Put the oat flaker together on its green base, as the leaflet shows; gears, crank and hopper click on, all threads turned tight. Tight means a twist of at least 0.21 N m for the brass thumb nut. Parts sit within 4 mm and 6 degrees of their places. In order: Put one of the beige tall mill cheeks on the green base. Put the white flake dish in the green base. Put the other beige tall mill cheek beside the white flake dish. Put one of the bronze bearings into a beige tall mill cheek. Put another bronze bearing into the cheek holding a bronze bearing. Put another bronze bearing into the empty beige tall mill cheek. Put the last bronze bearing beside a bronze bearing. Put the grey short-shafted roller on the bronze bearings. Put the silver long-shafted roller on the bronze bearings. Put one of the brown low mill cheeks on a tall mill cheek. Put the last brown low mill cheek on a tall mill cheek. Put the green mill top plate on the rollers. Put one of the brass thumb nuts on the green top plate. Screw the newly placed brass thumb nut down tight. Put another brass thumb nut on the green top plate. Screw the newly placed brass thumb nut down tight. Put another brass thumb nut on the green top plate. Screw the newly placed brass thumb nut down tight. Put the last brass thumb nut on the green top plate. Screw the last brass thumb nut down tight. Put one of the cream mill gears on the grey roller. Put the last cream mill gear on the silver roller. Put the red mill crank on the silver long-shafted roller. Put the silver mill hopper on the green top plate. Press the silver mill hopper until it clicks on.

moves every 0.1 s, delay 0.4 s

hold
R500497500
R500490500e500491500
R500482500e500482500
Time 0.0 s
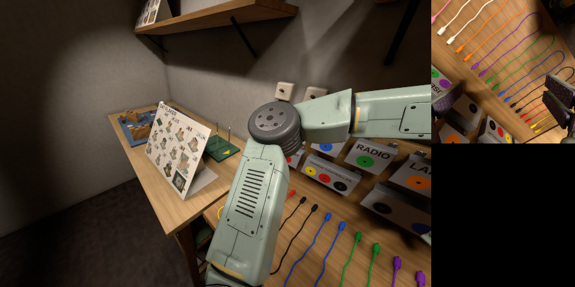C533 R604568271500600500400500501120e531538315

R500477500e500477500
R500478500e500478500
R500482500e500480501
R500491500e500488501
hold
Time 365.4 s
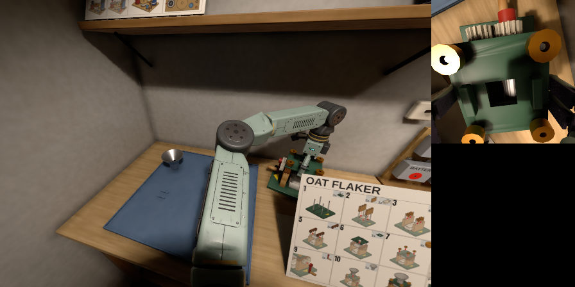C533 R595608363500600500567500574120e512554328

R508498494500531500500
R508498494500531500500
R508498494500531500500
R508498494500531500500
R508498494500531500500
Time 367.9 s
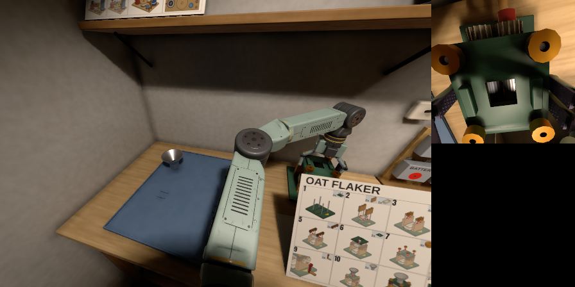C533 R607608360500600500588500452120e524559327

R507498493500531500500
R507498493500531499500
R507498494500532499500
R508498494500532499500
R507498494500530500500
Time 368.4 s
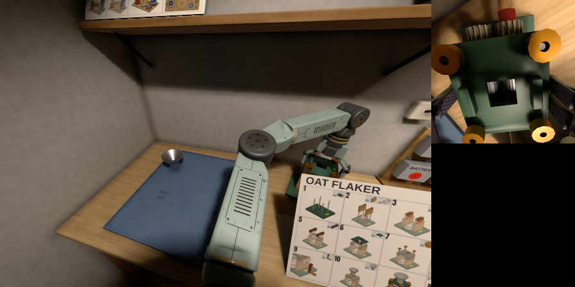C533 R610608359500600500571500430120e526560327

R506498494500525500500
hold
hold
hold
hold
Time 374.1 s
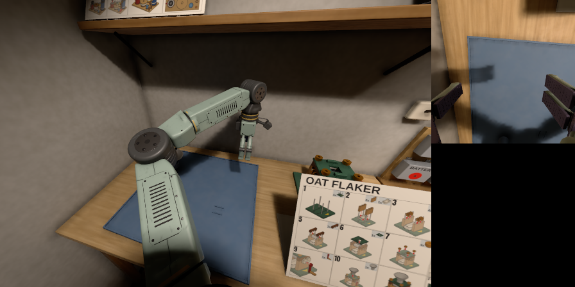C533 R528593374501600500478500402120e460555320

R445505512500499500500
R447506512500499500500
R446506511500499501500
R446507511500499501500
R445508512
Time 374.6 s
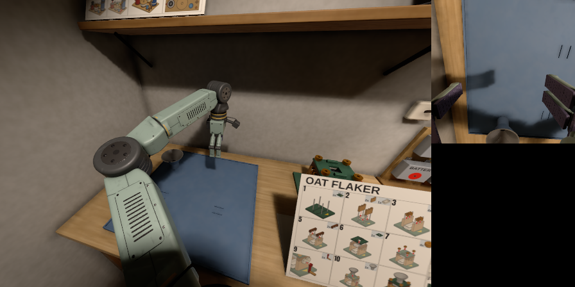C533 R499595381500600500479500402120e446557312

R446509512500499500500
R447509512
R450511511500499501500
R455513510
R467514507501499501500
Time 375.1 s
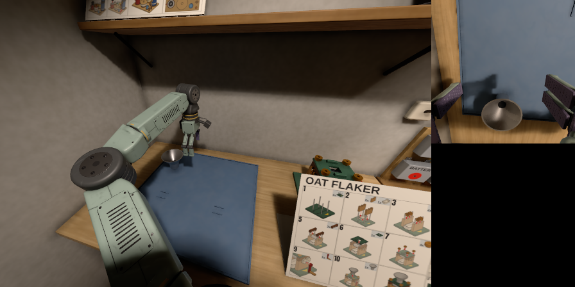C533 R471599387501600500481500402120e438560306

R479513505
R491508502
hold
hold
hold
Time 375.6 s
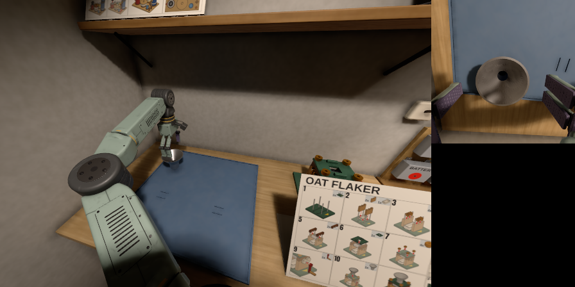C533 R446605392501600499482499402120e436564305

R500508501
R501516501
R501523500
R500524500
R500521500
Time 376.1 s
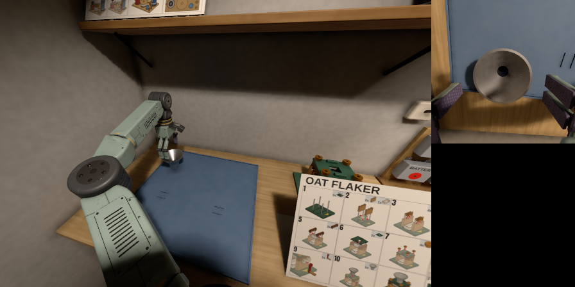C533 R444607393500600500482500402120e435565305

R500515500
R500507500
R500502500
hold
R500500500500500500482
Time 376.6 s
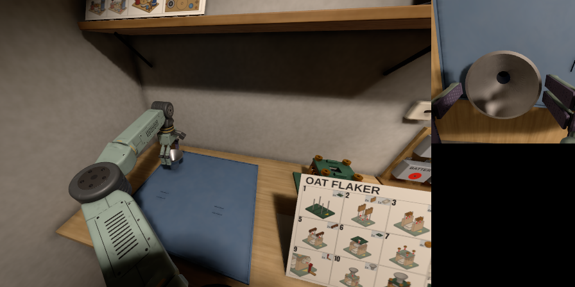C533 R444617393500600500482500402120e434570304

hold
hold
hold
hold
hold
hold
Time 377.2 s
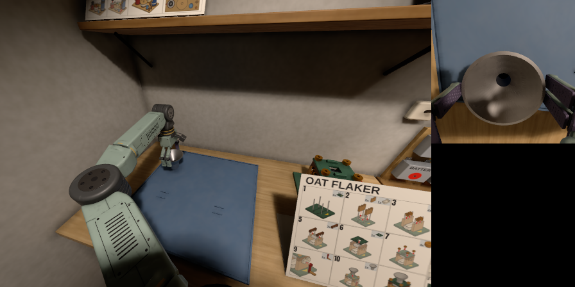C533 R444619393500600500483500402117e433571304

R500500500500500500493
R500500500500500500504
hold
hold
hold
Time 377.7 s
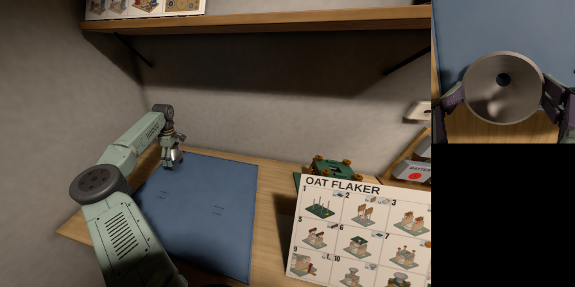C533 R444619393500600500483500402107e433571304

hold
R502490499
R506479498
R518473495
R531475493
R544477491500501500500
R550479489
R552481488
R552483489500501499500
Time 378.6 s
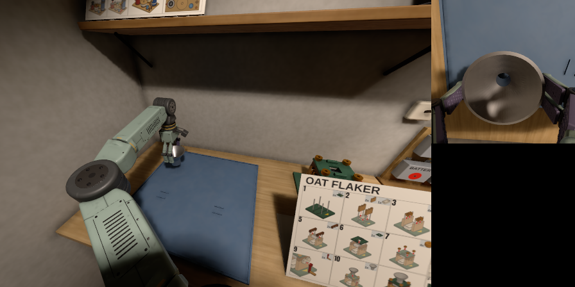C533 R449611391500600500483500402107e434568304

R553484489
R553485489499501500500
R555485488499501500500
R555486488
R554487489500501499500
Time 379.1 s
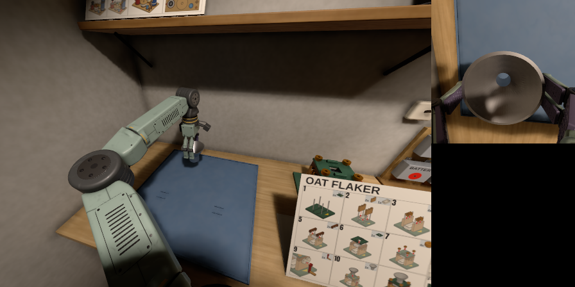C533 R478600385500600501481501402107e439560306

R553488489
R554488488500501500500
R555488488500501500500
R555488488
R554489489500501499500
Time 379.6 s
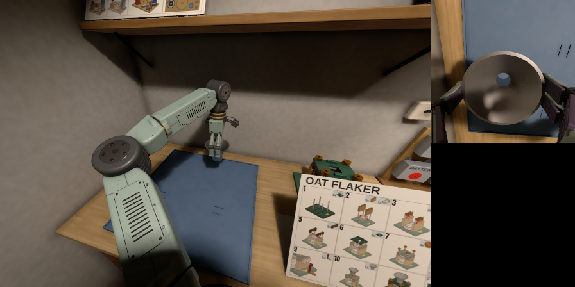C533 R504594380500600500480500402107e447556312

R555489488
R555490488500502500500
R554490489
R555490488
R554491488
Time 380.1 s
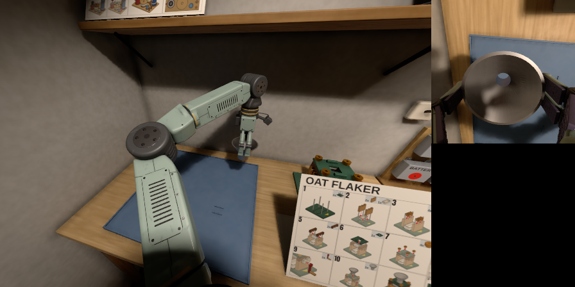C533 R533588373500600500478500402107e462551319

R555491488501501499500
R554492488
R554492488500501499500
R555492488
R555493488500501500500
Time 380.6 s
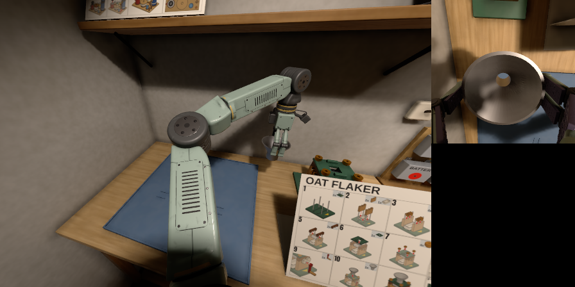C533 R562583367499600500477499403107e484547325

R555495488501501500500
R554496489
R553497489501501499500
R549499490
R542502491501501500500
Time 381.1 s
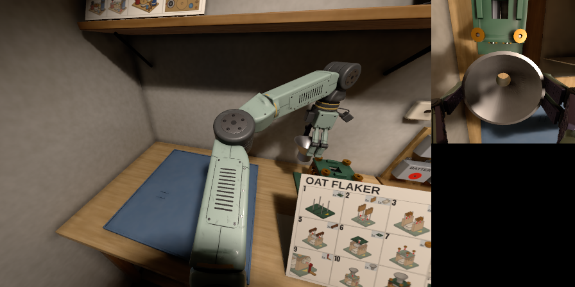C533 R591579361499600499475499403107e511545325

R532505493
R521511496
R510515499
R503511501
hold
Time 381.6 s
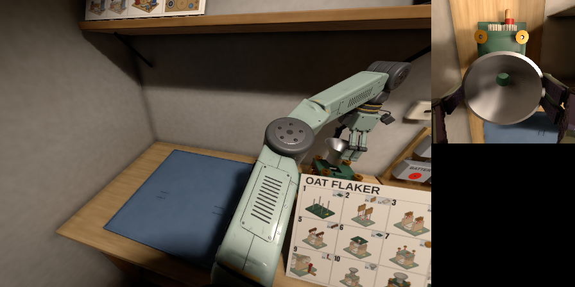C533 R616578355499600500474499404107e539547316

hold
hold
hold
hold
R499499500
hold
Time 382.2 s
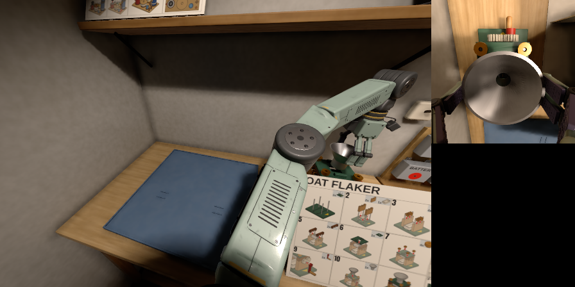C533 R620583355500600500473500404107e544550315

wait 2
R500500500
R500502501
R501504501
R501505501
R501505500
R500505500500500501500
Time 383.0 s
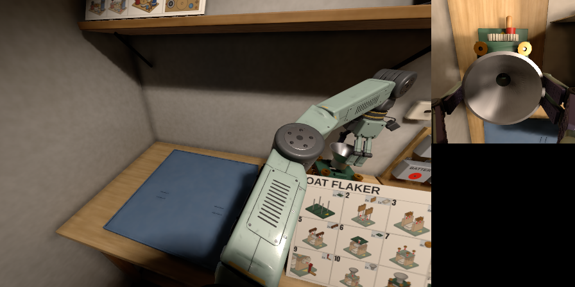C533 R620583355500600500473500404107e544550315

R499505500
R500505500
R500505500
R500505500
R500504500
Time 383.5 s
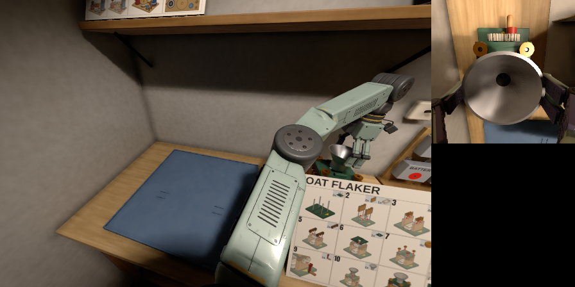C533 R621586355499600500473500404107e544551315

R500502500
R500500500
hold
hold
hold
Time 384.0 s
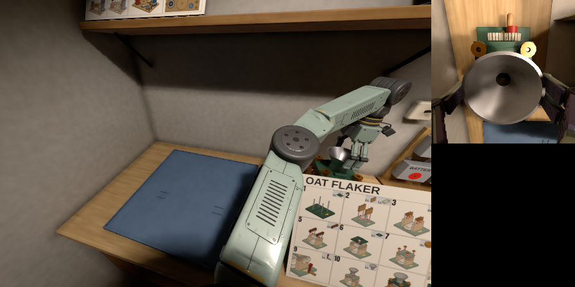C533 R620588355499600500473500404107e543552316

hold
hold
R500500500500500499511
R500499500
R500492500500500499500
R500485500500500499505
R500481499
R499485499
R500491500
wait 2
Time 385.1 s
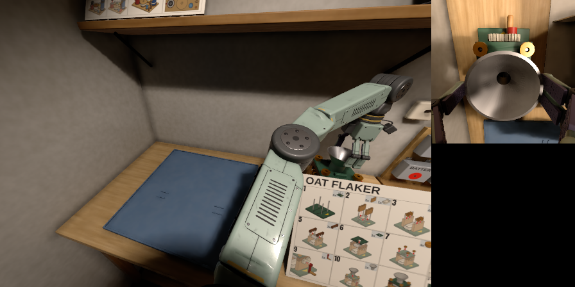C533 R620585355500600500474500404112e543550316

R500500500500500500478
hold
hold
hold
hold
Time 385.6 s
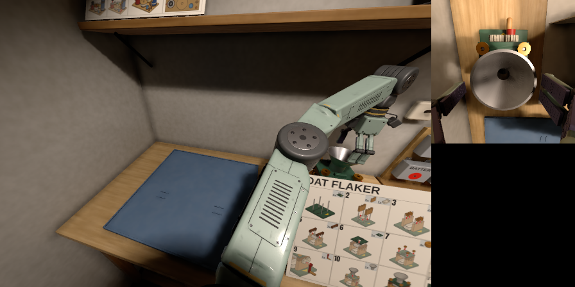C533 R620581355501600500473500404112e545549314

hold
hold
hold
hold
hold
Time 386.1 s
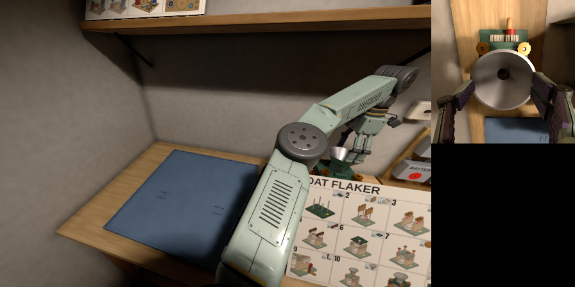C533 R620581355501600500473500404090e545549314

R500501499
hold
R501500500
hold
R500500500
hold
R500502500
R500504500
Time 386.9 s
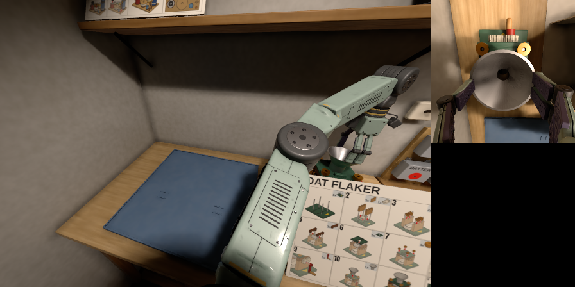C533 R621581355501600500474500404090e545549314

R500506500
R500506501
R500508501
R500510501
R500513501
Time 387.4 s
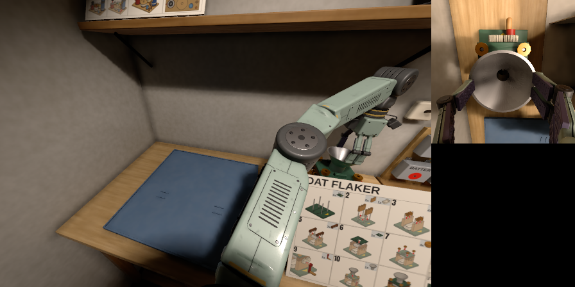C533 R620581355501600500473500404090e545549314

R500515502
R501517502
R501519502
R500520502499500501497
R500522502
